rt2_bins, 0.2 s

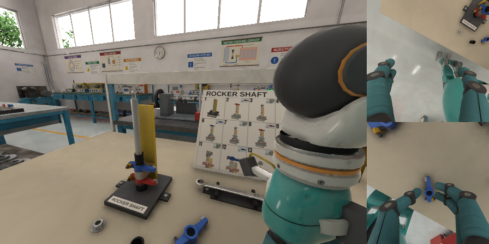R 319 -108 57, -6 -3 -100, 48 -88 0, 26, tips 0 -22 145, 12 21 146, -12 21 146. L 271 381 344, 0 1 -100, 16 -99 -1, 126, tips 0 75 145, 12 -74 147, -12 -74 147. Base. Head 5 15. Camera 201 8 283, 96 8 -26, 9 -100 0

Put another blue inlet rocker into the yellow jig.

0 128 126 115 128 128 126 220 128 133 126 128 124 127 128 124 127 128 128 128 128 128 128 0 128 128 128 128 128 128 128 128 128 128 128 128 128 128
